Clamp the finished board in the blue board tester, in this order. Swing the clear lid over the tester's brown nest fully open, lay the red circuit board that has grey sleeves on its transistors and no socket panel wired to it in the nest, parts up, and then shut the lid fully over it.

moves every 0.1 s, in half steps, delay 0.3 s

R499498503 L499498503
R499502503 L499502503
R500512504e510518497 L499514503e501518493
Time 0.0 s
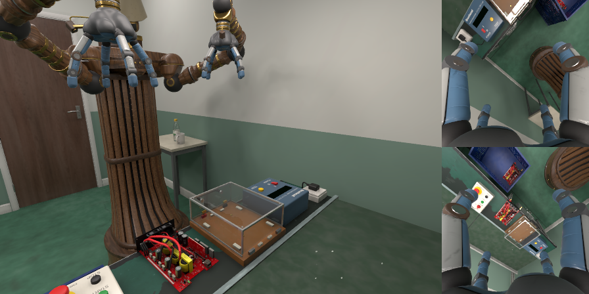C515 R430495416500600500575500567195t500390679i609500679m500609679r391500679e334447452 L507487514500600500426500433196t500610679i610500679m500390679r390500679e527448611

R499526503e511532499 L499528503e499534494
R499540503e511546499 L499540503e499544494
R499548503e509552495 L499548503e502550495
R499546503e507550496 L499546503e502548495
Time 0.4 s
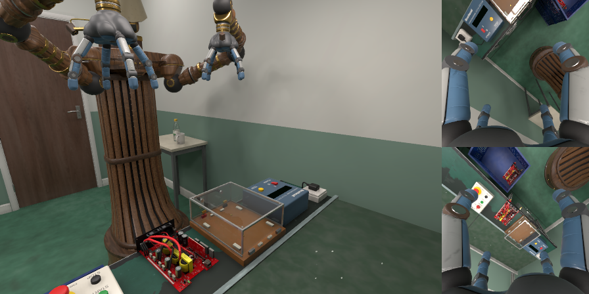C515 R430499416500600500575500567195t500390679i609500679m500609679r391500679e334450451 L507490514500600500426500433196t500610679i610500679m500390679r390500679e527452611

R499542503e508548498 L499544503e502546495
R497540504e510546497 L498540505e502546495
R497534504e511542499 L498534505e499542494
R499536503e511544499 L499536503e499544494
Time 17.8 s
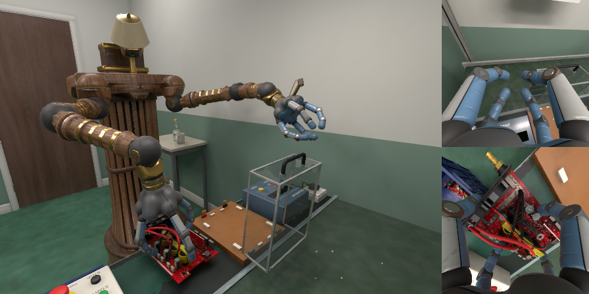C515 R463605396514599504571493430186t500402678i572501679m498607677r448502677e364520446 L580536436540544420461429441042t500530679i531500678m500469679r470500678e529505596

R590494559500504500500m507438502r533493487e587510533
R588494560499504498500e586512536 Le496506488
R586494561499504498500e587514541
R586494557499504498500i452499487m508439502r532492488e591514550
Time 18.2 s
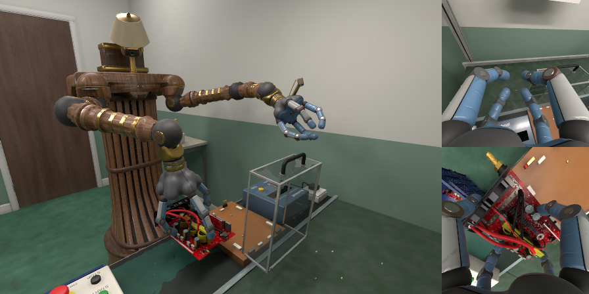C515 R478600405513599504570494429186t500402678i572501679m499607677r448503677e375518450 L580537436540544420461429441042t500530679i531500678m500469679r470500678e529505596

R580504551e594520555
R570512544499502498500
R553516533
R533514521
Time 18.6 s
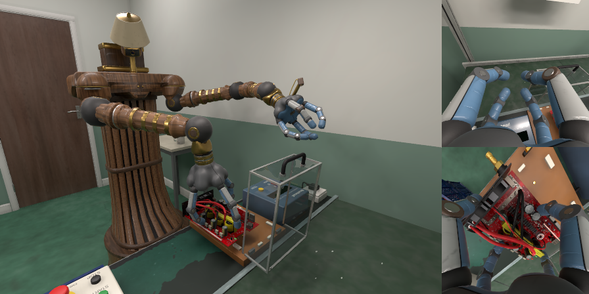C515 R498601418513599504567494426186t500402678i572501679m499607677r448503677e393519458 L580537436540544420461429441042t500530679i531500678m500469679r470500678e529505596

R512506510m509439502r532491488
R499496503
Ri451500486r531491488
hold
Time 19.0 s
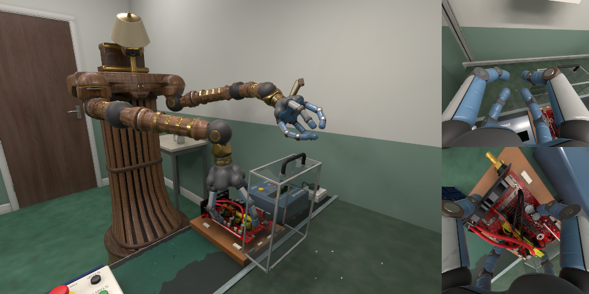C515 R511605425513599504567494426186t500402678i572501679m499607677r448503677e407524468 L580537436540544420461429441042t500530679i531500678m500469679r470500678e529505596

R496496502m510440502r531490489
R499506503497500499500
R499516503496502500500
R497518504
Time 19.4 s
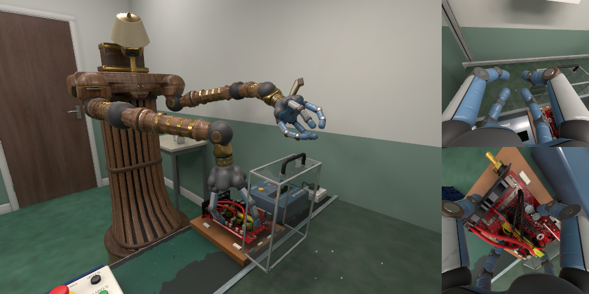C515 R511605425514599504567494426186t500402678i572501679m499607677r448503677e407524468 L580537436540544420461429441042t500530679i531500678m500469679r470500678e529504596

R496514502
R496512502i450500486m511441502r530489489
R496508502
R495502503
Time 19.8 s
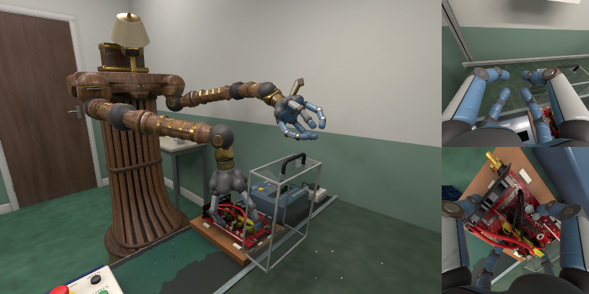C515 R512610425513599502566493425186t500402678i572501679m499607677r448503678e408527469 L580537436540544420461429441042t500530679i531500678m500469679r470500678e529505596

R495500503
Ri450501485m511442502r529488489
R496500502499500498500
hold
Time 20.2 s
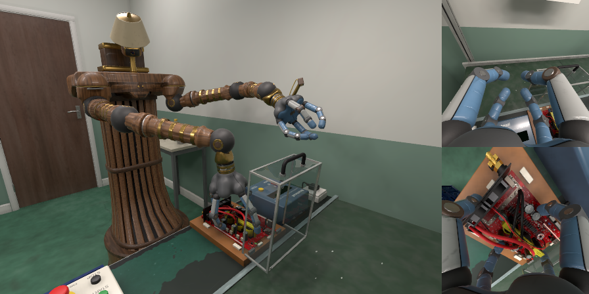C515 R512612425513599502566493425186t500402678i572501679m500607677r448503678e409528470 L580537436540544420461429442042t500530679i531500678m500469679r470500678e529504596

hold
Rt500506503i481501498m505482505r500496499
Rt500493500i518500499m500518492r485500501
Rt500493500r484500501
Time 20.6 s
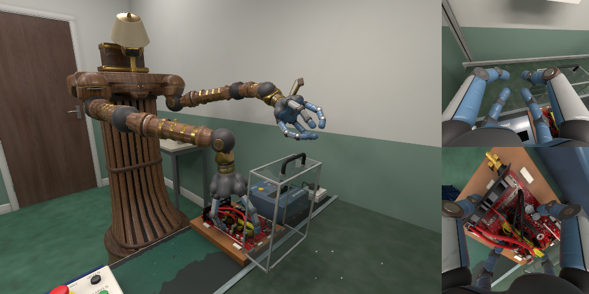C515 R512612425512599502566493425186t500402678i572501678m500607677r448503678e410528470 L580537437540544420461429442042t500530679i531500678m500469679r470500678e529505596

Rt500492499i518500499m501518492r482500502
R496502502t500491498m500511494r485500499
Rt500491498i499500501m500501500r494500499
R495498503t500493498i496499501m500497502r500499499
Rt500494499i495499501m500496504r503498501
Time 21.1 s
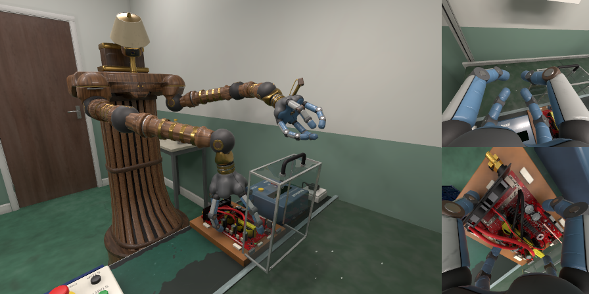C515 R512612425513599502566493425195t500393678i587501678m500623671r434503679e409528470 L580537436540544420461429442042t500530679i531500678m500469679r470500678e529505596

Rt500495499r503498501
Rt500498499
Rr501499500
Rt500502500m500499500
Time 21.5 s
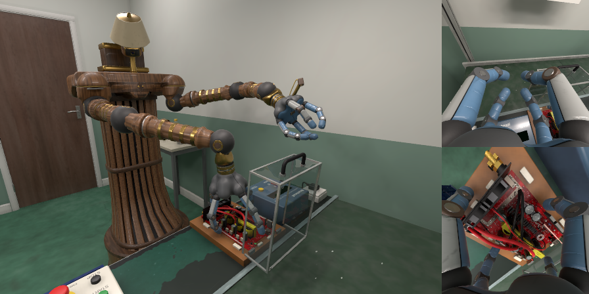C515 R512613425513599501566492425195t500383675i586500679m500624671r429502678e409528469 L580537436540544420461429442042t500530679i531500678m500469679r470500678e529505596

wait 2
R494498501
R491498500
hold
R495496503
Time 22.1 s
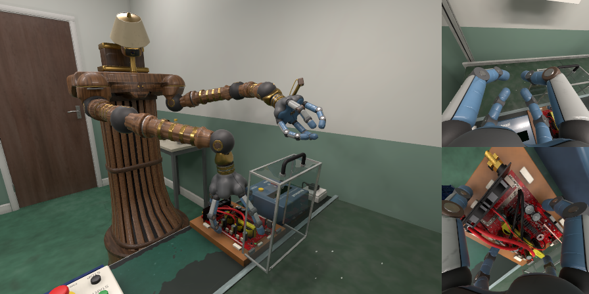C515 R512613425513599501566492425195t500382675i585500679m500622673r430500679e409528469 L580537436540544420461429442042t500530679i531500678m500469679r470500678e529505596

hold
hold
R495476503
R495450503
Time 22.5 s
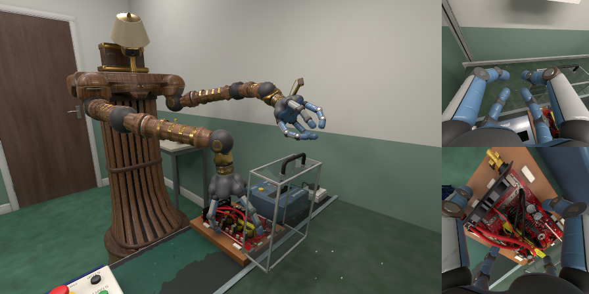C515 R512613425513599501566492425195t500382675i585500679m500622672r430500679e408528469 L580537436540544420461429442042t500530679i531500678m500469679r470500678e529505596

R495428503e512466510 Le496508488
R492416502
R477414490
R458424477 L495498498
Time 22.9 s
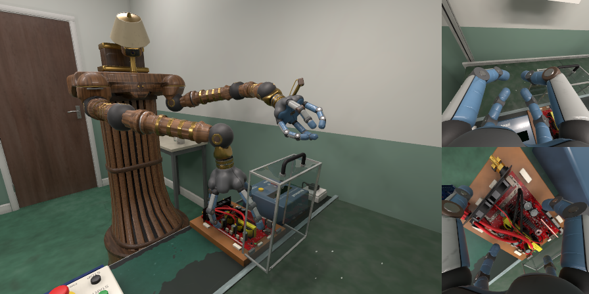C515 R511604425513599501566492425195t500382675i585500679m500622672r430500679e407523468 L580537436540544420461429442042t500530679i531500678m500469679r470500678e529505596

R435446462 L479498486
R418468450e445478463 L463498472
R409480446 L446498456
R409480446 L436498446
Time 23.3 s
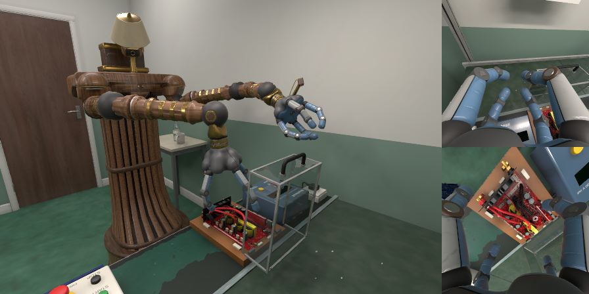C515 R506589422513599501566492426195t500382675i585500679m500622672r430500679e401515464 L580537436540544420461429442042t500530679i531500678m500469679r470500678e529505596

R409484446 L427498439
R411482445e445496477 L425498438
R409482446501500502500e448492482 L425498438
R410482448e449498484 L427500439
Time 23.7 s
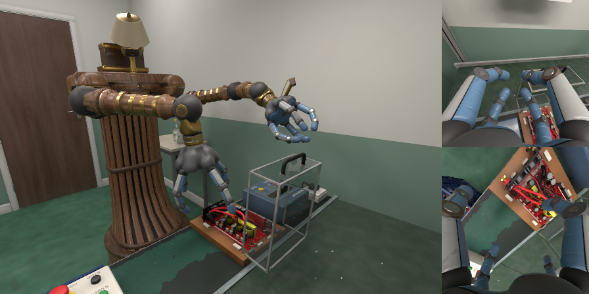C515 R486584409513599501566492425195t500382675i585500679m500622672r430500679e383510454 L568537425539544420461429442042t500530679i531500678m500469679r470500678e526505588

R412484449e452500486 L431502437
R414484448e459498490 L442504436
R426484457 L466512439
R445488468 L491518444
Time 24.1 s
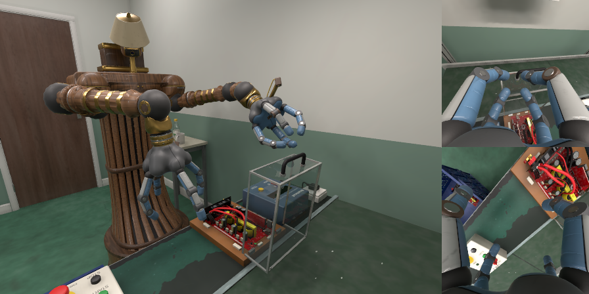C515 R467581397513599501566492426195t500382675i585500679m500622672r430500679e367507448 L552537410540544420461429441042t500530679i531500678m500469679r470500678e518506574

R471492483 L509520452
L516518462
R500496504 L519516472
L516512478
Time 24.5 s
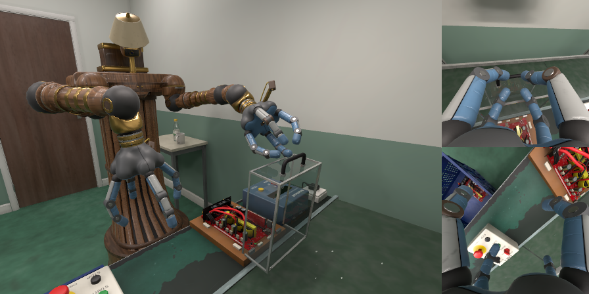C515 R452578387513599502566492426195t500382675i585500679m500622672r430500679e356506446 L546540396539545420461429441042t500530679i531500678m500469679r470500678e507509559

L508510489
L504510498m497497501
Lm496496501
L504508503
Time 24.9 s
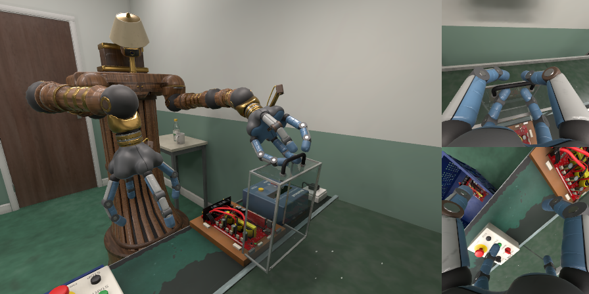C515 R452578387513599501566492426195t500382675i585500679m500622672r430500679e356506446 L549543389540545420461430441040t500530679i531500678m502471678r470500678e496514548

Lm495495501
hold
R504498503 Lm495494501
R505498502
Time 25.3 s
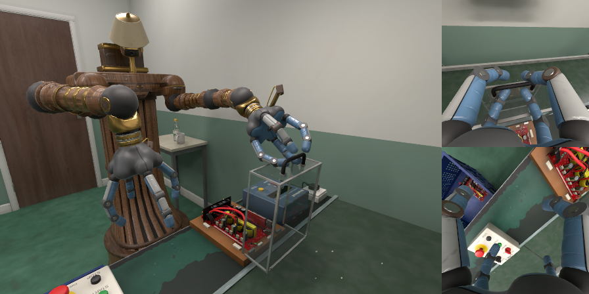C515 R452578387513599501566493425195t500382675i585500679m500622672r430500679e356506446 L549543389540546421460431440039t500530679i531500678m502472678r470500678e493514546

Lm494494502
R502498504 Lm494493502
hold
Lm494493502
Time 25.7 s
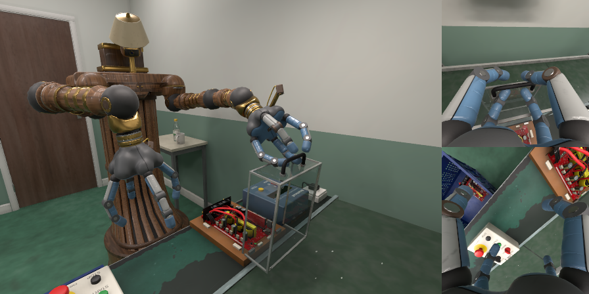C515 R452578387513599502566493425195t500382675i585500679m500622672r430500679e357506446 L549543389540546421460431440040t500530679i531500678m502471678r470500678e493514546

L501510502t500498500i498500500m496495501r502500500
L503510501t500492500i493500500m498497501r508500500
L502512499t500488500i489500500m499498501r511500500
R501500502 L504514498t500489500i489500500r512500500
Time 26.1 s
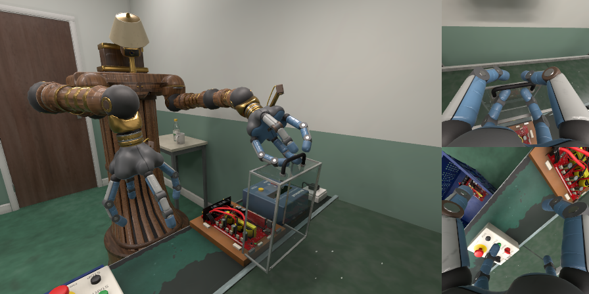C515 R452578387513599501566493425195t500382675i585500679m500622672r430500679e357506446 L549543389540546421460431440040t500530679i531500678m501471678r470500678e493514546

L507514496t500501499i500500499m498501500r502500498
L508514494t500501497i498500496m497506497r505501495
L508516494t500497496i493500494m497511495r511502492
L507516492t500492495i488500493m497514493r515501491
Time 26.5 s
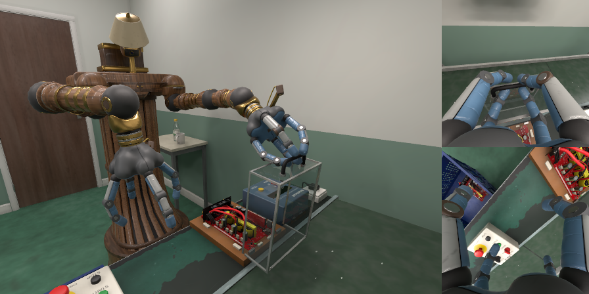C515 R452578387513599501566493425195t500382675i585500679m500622672r430500679e357506446 L549543388540546421460431439027t500519679i521500679m503472678r477499680e492515545

Lr514501493
L497508504t500497498i495500497
L488504515
L475500529488502504500r509502495
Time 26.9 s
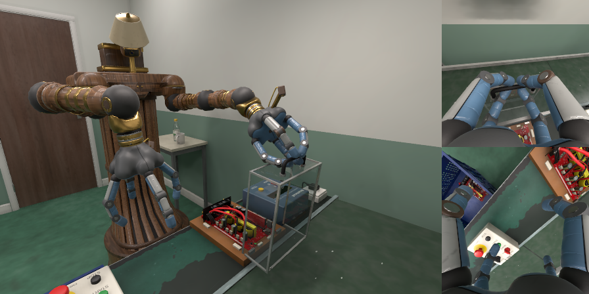C515 R452578387513599501566493426195t500382675i585500679m500622672r430500679e357507446 L550544388540548422460433438018t500515674i514500672m504478676r480498675e486516541

L463496542i497498498m495508495r508502496
L454496551493500504500r507502496
L444498561497500504500m496506496
L437504569500500504500i496497498m499504497r506503497
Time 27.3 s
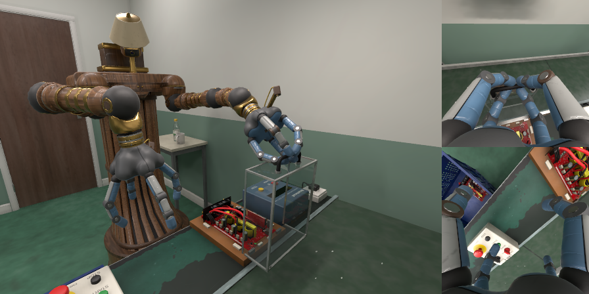C515 R453579387513599502566493425195t500382675i585500679m500622672r430500679e357506446 L546544392540547421460431439017t500516674i514502672m505480675r483498675e497513549

L433510575503502505500m502502499e546480557
L431518579505502506500
L431526579t500497499i495497498m503501500r505505498
L434532577505500504500t500496499i494497498m503502500r505505498
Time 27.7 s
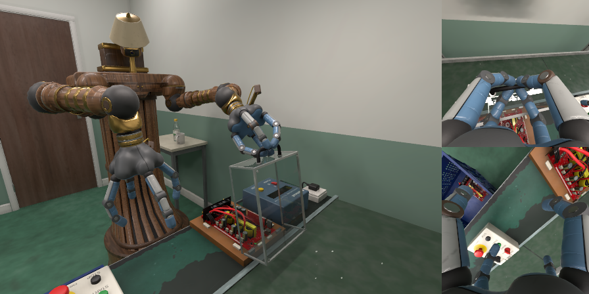C515 R452578387513599502566493425195t500382675i585500679m500622672r430500679e357506446 L534543405539546421462430440015t500516674i515502672m500482673r484498674e511507564

L436538576505500504500t500496498i495498498m498506497
L436540576505500504500t500496499i497500499m497506497r505503498e522508534
L439544574505500504500m497506497r505503498e517506529
L443550572505500504500t500498500r507500496
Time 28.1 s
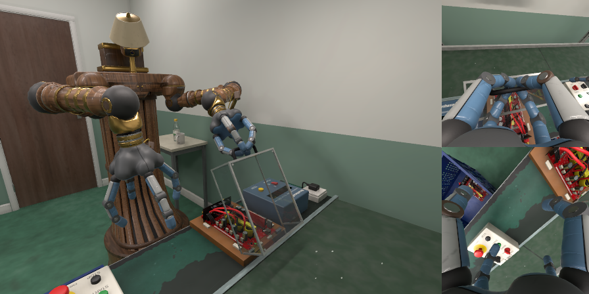C515 R452579387513599502566493425195t500382675i585500679m500622672r430500679e357506446 L517550423538550422464430438011t500514673i511500671m503484673r486500674e521505578

L445560567505500504500t500498499i497500499r509500495
L447566563505500504500t500497499m500503499r510501495
L452570559505500504500m500504499r509501495
L456574554505500504500i496501498e508544507
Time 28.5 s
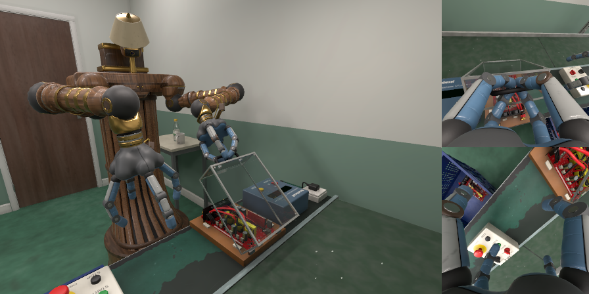C515 R452578387513599502566493425195t500382675i585500679m500622672r430500679e357506446 L506561436536553423465431436006t500513674i511500671m500487672r485499675e524507583

L461580550t500497499m500504498r509501495e504542503
Re514508502 L463584546504502503500m500504498r510501495e501550502
Re514502502 L467588540506500503500m499504498e503560501
L473584534505500504500t500496498i495501498e500556500
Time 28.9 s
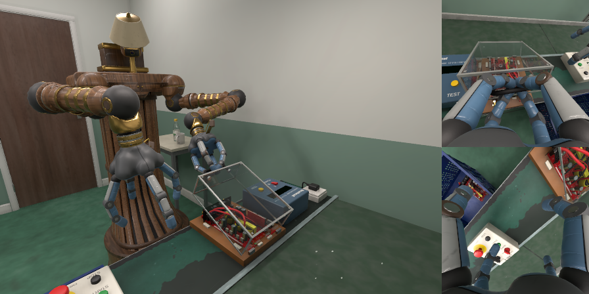C515 R453578387513599502566493426195t500382675i585500679m500622672r430500679e357506446 L496578447535556425467432434005t500512674i510499672m500488673r486499675e526516586

L478580527m499505497
L484564522504500503500r510501494
L489544517
L492528511t500495498i495501497m498505497
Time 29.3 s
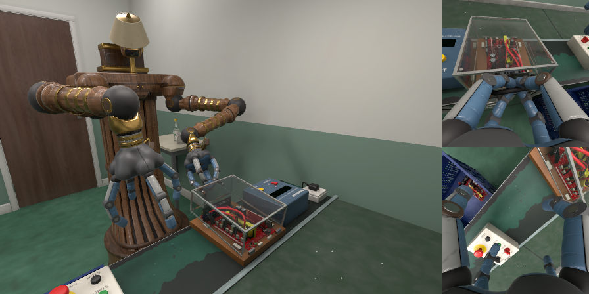C515 R452579387513599502566493425195t500382675i585500679m500622672r430500679e357507446 L489600455534558426469433433004t500512674i510499672m501488673r488499675e527531587

L494512510
Lm499504498
Lt500493496i494500497m499504498
hold
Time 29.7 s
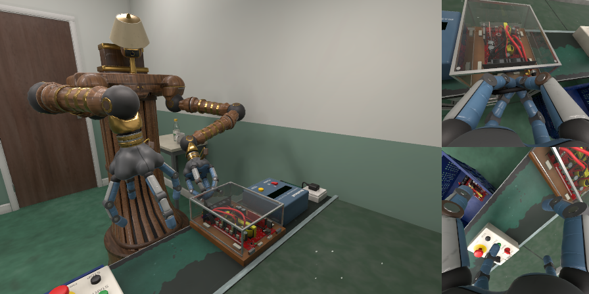C515 R452578387513599502566493425195t500382675i585500679m500622672r430500679e357506446 L488606456534559427470433432004t500513675i510500673m501490672r489500674e526536586

Lt500495497i496500498m499503499r506500497
L495496507t500499499i499500499m500501499r502500499
L494490510t500501500i501500500m500499500r499500500
L494490510500502500500t500501500i502500500m500498500r499500500
L491486514t500501499i502500499m500498499r498500499
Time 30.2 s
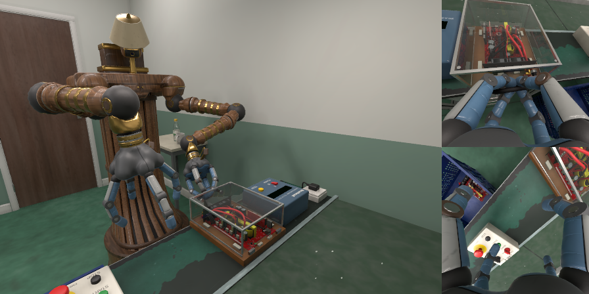C515 R452578387513599502566493425195t500382675i585500679m500622672r430500679e357507446 L488606456534560427470433432004t500514676i510500673m502490672r489500675e526536587

L486478525t500501499i502500499m500498499r498500499
L481468537t500506499i506499500m500493501r492501500
L478452550504502503500t500510500i512498501m500485503r486502502
L486438550507500505500i514498503m500484504r486501503e516446526
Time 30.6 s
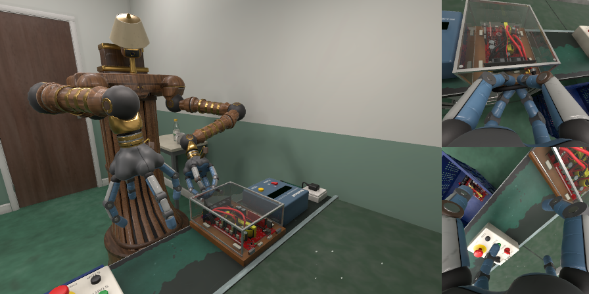C515 R452579387513599502566493425195t500382675i585500679m500622672r430500679e357507446 L488605458533560427470434432015t500519678i516501675m501485674r485499676e527535587

Re517508502 L498424539515500512500t500507502i510500504m499490504r490500503e512424523
L508416525521500518500e508412523
L513414516524500519500i502500501
L514420513522500520500
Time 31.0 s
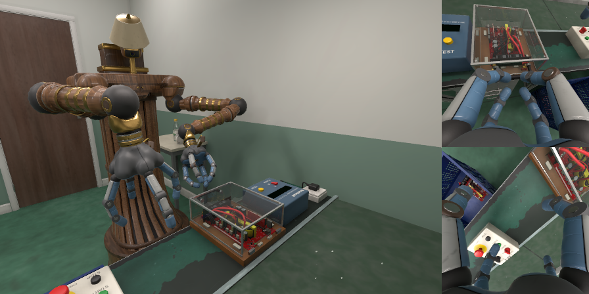C515 R452578387513599502566493425195t500382675i585500679m500622672r430500679e357507446 L483594468531563429471435430039t500529678i528500677m501471677r472500677e529528592

L510436511517500516500
L506456508513500511500
L502478504
hold
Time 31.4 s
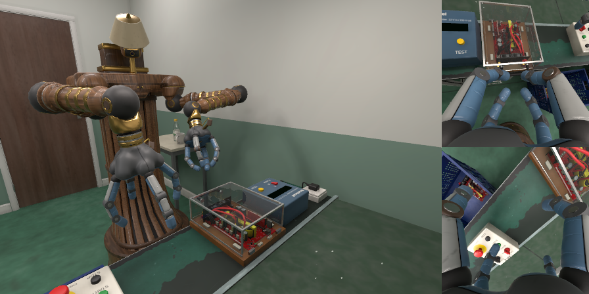C515 R452578387513599502566493425195t500382675i585500679m500622672r430500679e357506446 L486577471521577440480444420041t500531679i530500678m500470678r470500678e530510597

L501498502m500499500
hold
hold
hold
L501498502
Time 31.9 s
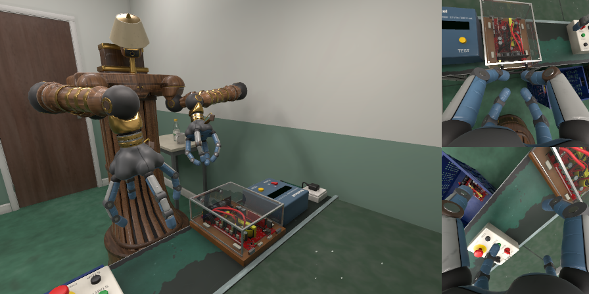C515 R452578387513599502566493425195t500382675i585500679m500622672r430500679e357506446 L486573472518581444482446418042t500531679i531500678m500469678r470500678e530505598

L503498501
hold
hold
hold
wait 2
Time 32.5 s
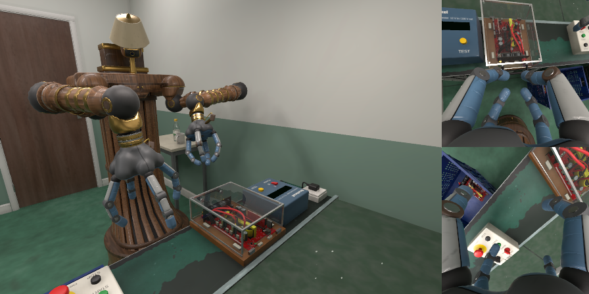C515 R452578387513599502566493425195t500382675i585500679m500622672r430500679e357506446 L486573472518581444482446418042t500531679i531500678m500469678r470500678e530505598

hold
hold
hold
hold
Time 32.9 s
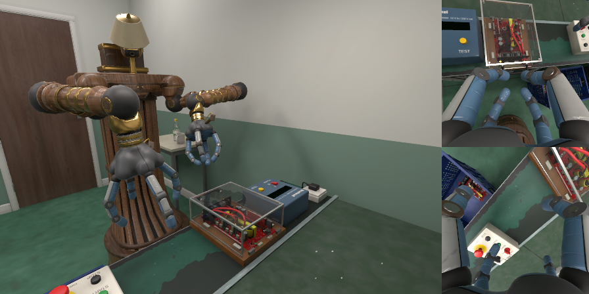C515 R452578387513599502566493425195t500382675i585500679m500622672r430500679e357506446 L486573472518581444482446418042t500531679i531500678m500469678r470500678e530506598

hold
hold
hold
hold
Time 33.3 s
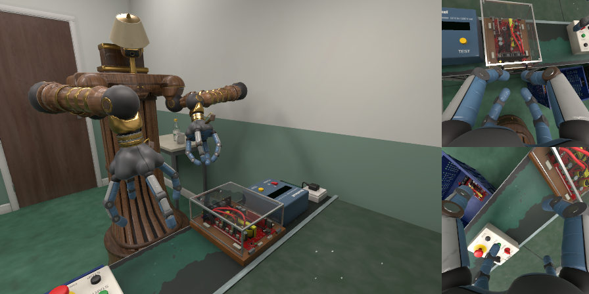C515 R452578387513599502566493425195t500382675i585500679m500622672r430500679e357506446 L486573472518581444482446418042t500531679i531500678m500469678r470500678e530506598

done
